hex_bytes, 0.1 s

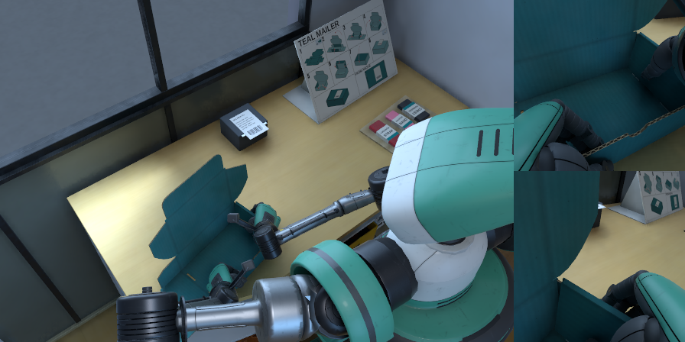R -25 1170 745, -40 87 29, 40 -12 91, 14, tips 15 33 122, 21 64 124, 4 61 122, -13 64 122, -28 67 109. L -46 1176 570, 49 82 29, 65 -12 -75, 0, tips 17 -41 123, 19 -54 125, 4 -53 123, -13 -53 120, -27 -56 108. Base. Camera 1205, 0 78 62, 100 0 0

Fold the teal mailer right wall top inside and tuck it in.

8078028037B682781BFF57FE7F080D800800800800800800800800800800800800800800800800800800FF4800800800800800800800800800800800800800800800800800800
